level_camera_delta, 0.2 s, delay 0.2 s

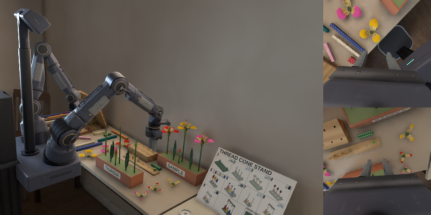R 7 749 1577, -1 100 0, 54 0 -84, 32. L -462 743 1719, 10 99 -1, -13 0 -99, 56. Base. Camera 925, 2 30 95, 100 -8 0

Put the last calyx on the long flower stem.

R519585526500482499500 L500500500 B500500500
